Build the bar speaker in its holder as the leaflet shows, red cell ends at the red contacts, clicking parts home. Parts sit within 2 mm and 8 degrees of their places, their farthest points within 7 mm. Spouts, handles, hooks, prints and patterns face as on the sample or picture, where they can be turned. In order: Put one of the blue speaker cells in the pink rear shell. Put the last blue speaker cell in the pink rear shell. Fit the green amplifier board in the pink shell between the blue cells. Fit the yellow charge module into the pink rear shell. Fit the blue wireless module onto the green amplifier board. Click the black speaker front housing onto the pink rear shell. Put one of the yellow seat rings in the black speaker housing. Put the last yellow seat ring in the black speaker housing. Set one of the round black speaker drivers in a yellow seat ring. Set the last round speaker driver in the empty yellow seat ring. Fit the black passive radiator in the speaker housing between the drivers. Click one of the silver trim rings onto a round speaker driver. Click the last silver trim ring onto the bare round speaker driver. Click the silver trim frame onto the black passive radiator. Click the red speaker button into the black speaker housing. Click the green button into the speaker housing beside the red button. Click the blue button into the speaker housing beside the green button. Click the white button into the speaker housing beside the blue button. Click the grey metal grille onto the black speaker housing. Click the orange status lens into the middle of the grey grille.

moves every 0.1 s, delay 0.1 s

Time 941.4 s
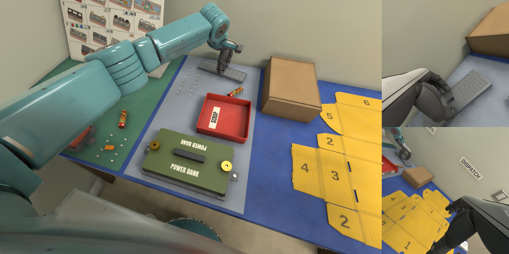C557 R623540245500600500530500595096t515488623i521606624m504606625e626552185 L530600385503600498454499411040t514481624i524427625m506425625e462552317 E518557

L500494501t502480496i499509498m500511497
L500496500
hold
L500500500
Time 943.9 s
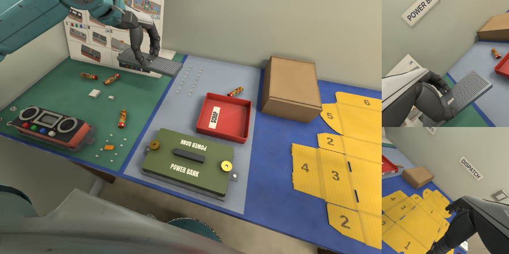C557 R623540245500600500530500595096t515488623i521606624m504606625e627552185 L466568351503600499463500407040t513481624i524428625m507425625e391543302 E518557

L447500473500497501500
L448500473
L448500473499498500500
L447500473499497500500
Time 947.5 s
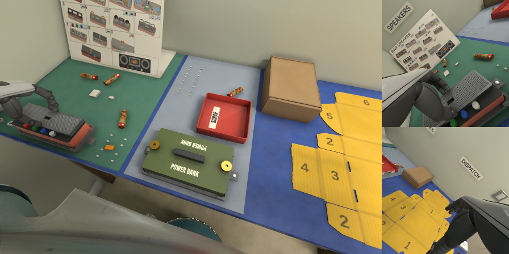C557 R623540245500600500530500595096t515488623i521606624m504606625e626552185 L397589315501600500475501403040t513481624i524428625m507425625e370525224 E518557

hold
L500504500
L500506500499500500500
L500508500
L500510500
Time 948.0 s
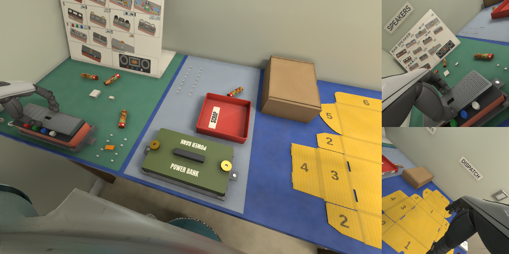C557 R623540245500600500530500595096t515488623i521606624m504606625e626552186 L397589315501600500475500403040t513482624i524428625m507425625e370525225 E518557

L500512500498500500500
L500513499
L500515499
L500516499498501500500
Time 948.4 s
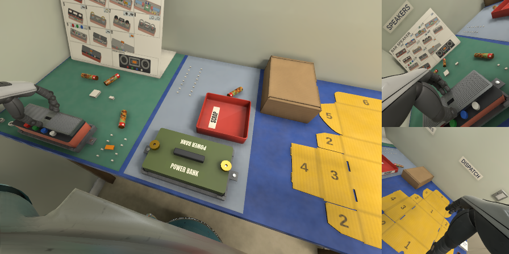C557 R623540245500600500530500595096t515488623i521606624m504606625e626552186 L397589316501600500475500403040t513482624i523429625m506426625e369525226 E518557

hold
hold
L500507499499500500500m500509498
L500500500500500500500t503484497i500502500m500505499
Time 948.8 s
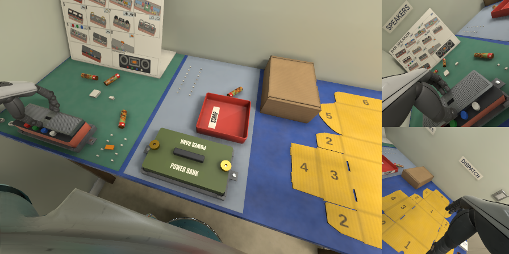C557 R623540245500600500530500595096t515488623i521606624m504606625e626552186 L397589316500600500475500403040t513483624i523429624m506426625e369525226 E518557

L500499500t503496499i500495500m500498500
L501498500t502504500i500490501m500493501
L501494501t502506500i500489500m500492500
L501489501t501507500i500493500
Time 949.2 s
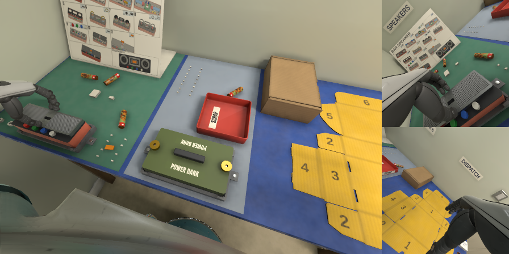C557 R623540245500600500530500595096t515488623i521606624m504606625e626552185 L398588315500600500475500403046t515483624i523423625m507422625e370524225 E518557

L500486500t500503500i500498500m500498500
L500486500t500501500e501502497
L500491500
hold
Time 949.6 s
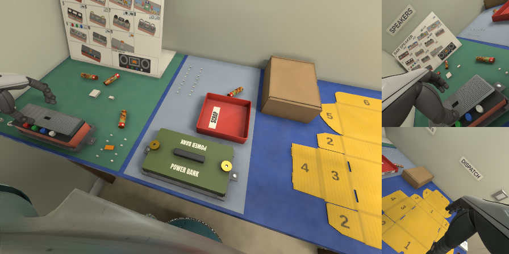C557 R623540245500600500530500595096t515488623i521606624m504606625e626552185 L398583315500600500475500403054t515488624i524419625m507418625e370524224 E518557

hold
hold
L500496500
L500492500
L500493500
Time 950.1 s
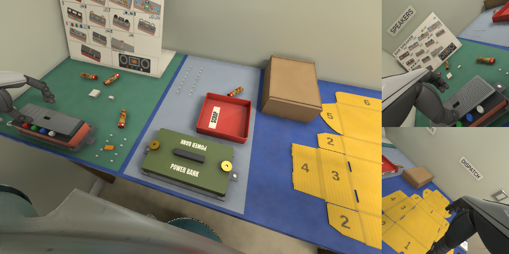C557 R623539245500600500530500595096t515488623i521606624m504606625e627551185 L398582315500600500475500403054t515488624i523419625m507419625e370524223 E518557

hold
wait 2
Li500499500m500501500
Lt500505501i498492501m499512495
Lt500514501i495484501m498529479
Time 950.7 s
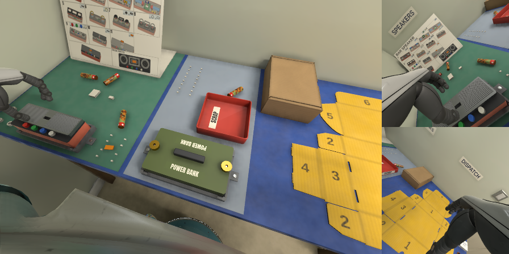C557 R623540245500600500530500595096t515488623i521606624m504606625e627551185 L398580315500600500475500403054t515488624i523419625m507419625e370524223 E518557

Lt500520500i493479499m499535460
Lt501519498i494484497m501524457
Lm501510474
Lt500505499m501503490
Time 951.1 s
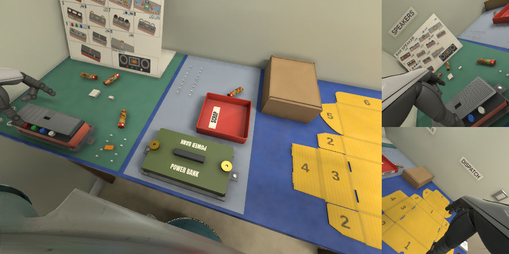C557 R623540245500600500530500595096t515488623i521606624m504606625e627552185 L398580315500600500475500403066t515507624i517398625m505455588e370524223 E518557

Lm500500495
hold
hold
hold
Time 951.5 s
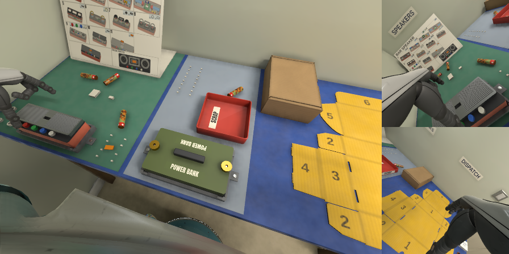C557 R623540245500600500530500595096t515488623i521606624m504606625e627552185 L398580315500600500475500403072t515512623i516394624m506456575e370524223 E518557

L503500498500504500500t500497501i499504501
L508500497500508500500t500492502i499513502
L512500495500512500500t500487501i500518497
L516500494500515500500t500488500i500515494
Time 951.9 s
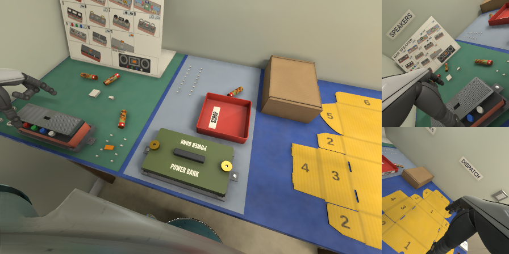C557 R623540245500600500530500595096t515488623i521606624m504606625e627552185 L399580314500600500470500405066t515509624i515399625m506456574e370524223 E518557

L518500493500517499500t500491497i500511487
L518500493499518499500t500492493i501511486
L518500493499518500500t500489485i501511489
L519500494500518500500t501489485i502510495
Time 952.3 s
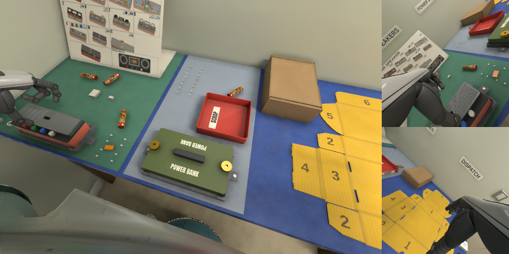C557 R623540245500600500530500595096t515488623i521606624m504606625e627552185 L406580312501600500448500414041t515495622i515420613m506456574e370526224 E518557

L519500493500518499500t501489489i501507499
L518500493499518499500t501489495
L518500493499518500500t499499499i500502499m500500499
L519500493499518500500t500500499i500501500m501500500
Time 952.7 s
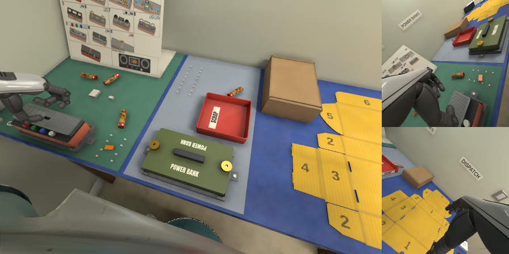C557 R623540245500600500530500595096t515488623i521606624m504606625e627552185 L414580309501600499428500431022t517481607i517430608m506456574e368528228 E518557

L519500493500519499500t500498499
L519500493500519499500t501496499e497507517
L519500492499518500500e497507518
L519500492499518500500i500502499m499500500
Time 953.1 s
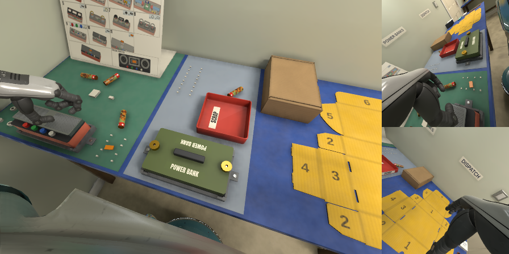C557 R623540245500600500530500595096t515488623i521606624m504606625e627552185 L422580306501600498412500453019t516478606i517431608m507456574e367531235 E518557

L518501493499518499500t500499500i500499500
L517502494499518499500t500499500i500499500
L515504494500518500500
L514506495500518500500
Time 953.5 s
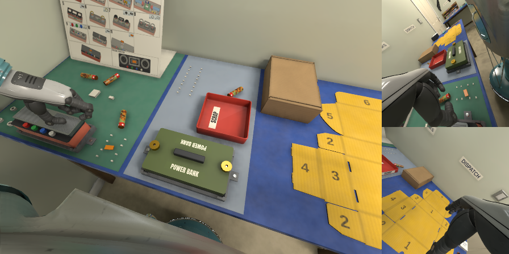C557 R623540245500600500530500595096t515488623i521606624m504606625e626552185 L430580303501600497402500478017t517476606i517431608m506456574e366532243 E518557

L513507495499518499500
L512509496499516499500
L512518496500510500500
L512527495500505500500
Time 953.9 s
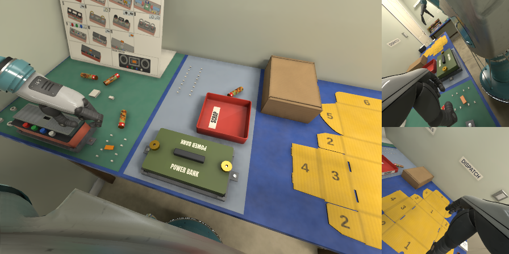C557 R623540245500600500530500595096t515488623i521606624m504606625e626552185 L436583301501600496400501504017t517476606i517430608m506456574e366533252 E518557

L509529496
L504526498
L501520499
L500513500
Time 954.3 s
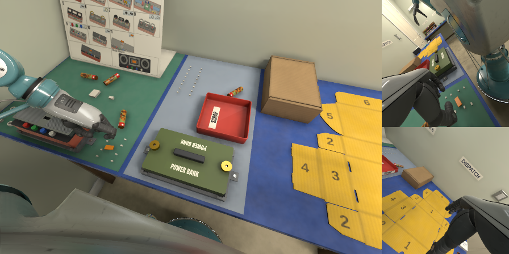C557 R623540245500600500530500595096t515488623i521606624m504606625e626552185 L439594299501600496400501508017t517476606i517430608m506456574e367533256 E518557

L500507500
hold
L500500500
hold
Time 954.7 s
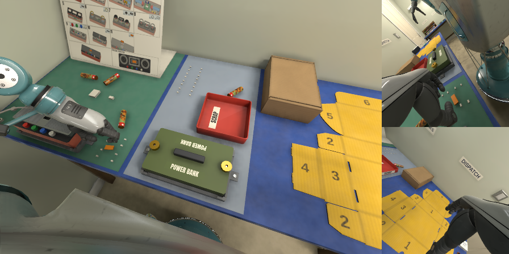C557 R623540245500600500530500595096t515488623i521606624m504606625e626552185 L439598299501600496400501508017t517476606i517430608m506456574e367534257 E518557

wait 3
L502506499
L503512497
L503515497
L501516498
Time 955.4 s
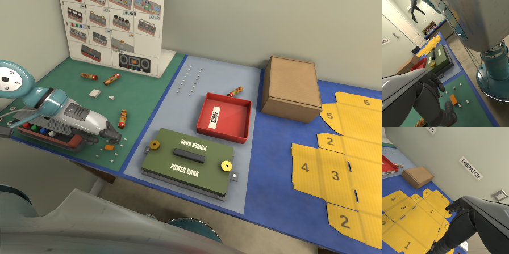C557 R623540245500600500530500595096t515488623i521606624m504606625e626552185 L440601299501600496400501508017t517476606i517430608m506456574e367534258 E518557

L501514500
L500511500
L500506500
hold
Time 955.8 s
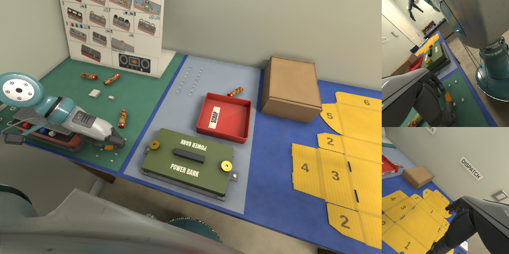C557 R623540245500600500530500595096t515488623i521606624m504606625e626552185 L440606298501600496400501508017t517476606i517430608m506456574e367534260 E518557

hold
L500500500t500497500i500503500
Lt501495500i501505500
hold
Li501505500
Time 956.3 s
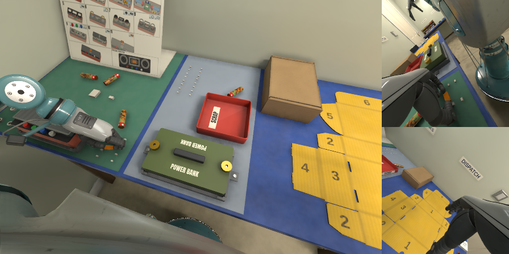C557 R623540245500600500530500595096t515488623i521606624m504606625e626552185 L440607298501600496400501508012t517473606i518434608m506456574e367534260 E518557

Li500505500
Lt500503500i500501500
Lt500500499i500502499m500500499
Lt500497498i501503497m500500497
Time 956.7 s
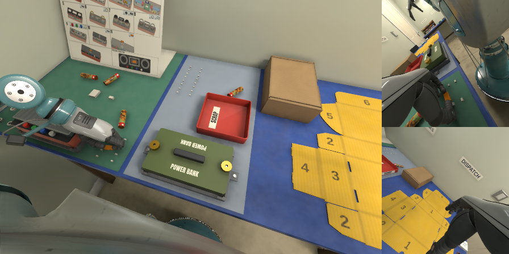C557 R623540245500600500530500595096t515488623i521606624m504606625e626552185 L440607298501600496400501508011t517473606i518436608m506456574e367534260 E518557

Lt500494498i501506497
Lm500500497
Lm500500497
Lm500500497
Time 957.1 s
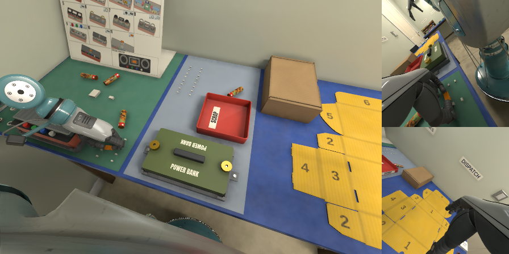C557 R623540245500600500530500595096t515488623i521606624m504606625e626552185 L440607298501600496400501508010t518472606i518436607m506456571e367534260 E518557

Lm500500497
hold
L500500500m501500497
L500498500
L500496500m500500497
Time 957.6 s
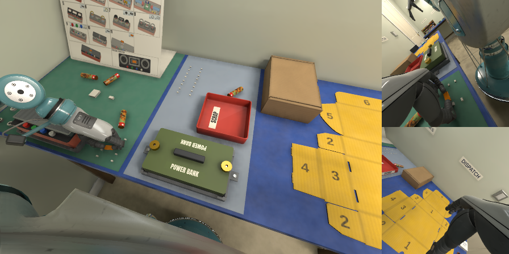C557 R623540245500600500530500595096t515488623i521606624m504606625e626552185 L440607298500600496400501508010t518472607i518436608m506456567e367534260 E518557

L500495500
L500494500
L500493500m500499498
L500494500
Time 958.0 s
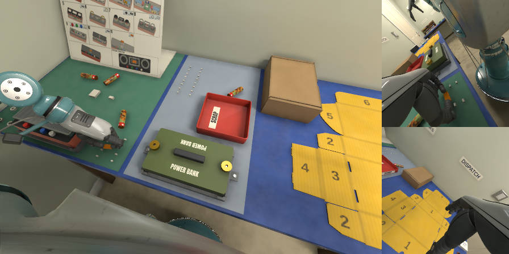C557 R623540245500600500530500595096t515488623i521606624m504606625e626552185 L440605298501600496400501508010t518472607i518436608m506456564e367534259 E518557

hold
hold
hold
L500489500e498503494
